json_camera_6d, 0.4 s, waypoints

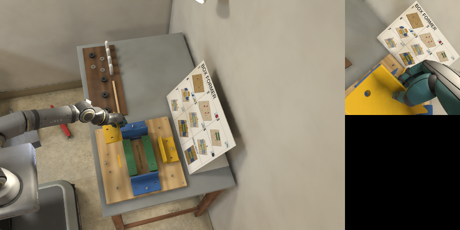R -230 43 1339, -5 47 88, 96 -21 16, 6, tips 12 30 104, 20 49 104, 5 49 105. Base. Camera 1375, 9 -47 -88
{"arm": {"position": [-0.230, 0.043, 1.339], "rotation": [-0.259, -0.860, 0.439, 0.964, -0.207, 0.164], "gripper": 0.006, "thumb": [0.012, 0.030, 0.104], "index": [0.020, 0.049, 0.104], "middle": [0.005, 0.049, 0.105]}, "base": [0.000, 0.000, 0.000]}

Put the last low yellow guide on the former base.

{"arm": {"position": [-0.232, 0.054, 1.358], "rotation": [-0.258, -0.861, 0.438, 0.965, -0.209, 0.159], "gripper": 0.000, "thumb": [0.013, 0.051, 0.095], "index": [0.019, 0.041, 0.101], "middle": [0.005, 0.038, 0.099]}, "base": [0.000, 0.000, 0.000]}
